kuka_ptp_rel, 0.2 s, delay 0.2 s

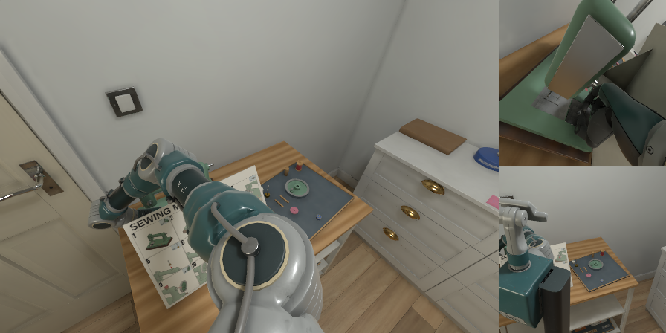R joints 72 44 -118 57 84 -87 161, 471 -452 43, -3 -6 -100, -78 -62 6, 2, tips 18 34 106, 19 57 108, 7 45 63, -10 43 56, -22 41 51. Torso joints 784. Base. Head -80 43. Camera 69 -88 751, 12 -72 -68, -99 -17 0

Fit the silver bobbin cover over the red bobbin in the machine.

PTP_REL {A1 -0.08, A2 -0.11, A3 0.13, A4 -0.82, A5 0.03, A6 0.03, A7 -0.72}
GRIP(0.0)
SET_base({forward 0.1, left 0.1, turn_left 0.05})
